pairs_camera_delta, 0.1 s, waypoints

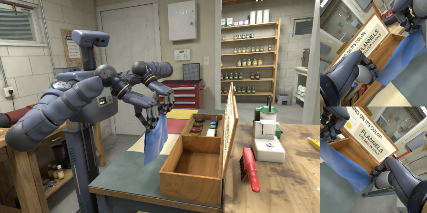R -34 68 681, 19 96 20, 97 -16 -16, 0, tips 14 40 122, 21 46 124, 5 47 125, -12 47 122, -28 49 109. L 23 22 847, 19 96 20, -80 3 60, 0, tips 16 -32 124, 21 -46 124, 4 -42 123, -13 -47 121, -28 -49 109. Base. Camera 432, -7 -97 -25

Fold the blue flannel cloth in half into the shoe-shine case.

R: position x=+3 y=-2 z=-1 rotation rx=-0.2 ry=+0.1 rz=-0.4 thumb thumb_x=+5 thumb_y=+28 thumb_z=-15 index index_x=-3 index_y=-17 index_z=-8 middle middle_x=+0 middle_y=-8 middle_z=-5 ring ring_x=+0 ring_y=+0 ring_z=+0 little little_x=+0 little_y=+0 little_z=+0 | L: position x=+1 y=-2 z=+0 rotation rx=+0.0 ry=-0.1 rz=+0.3 thumb thumb_x=+3 thumb_y=-31 thumb_z=-13 index index_x=-2 index_y=+16 index_z=-8 middle middle_x=+1 middle_y=+5 middle_z=-3 ring ring_x=+0 ring_y=+0 ring_z=+0 little little_x=+0 little_y=-1 little_z=+0 | base forward=+0 left=+0 turn_left=+0.0
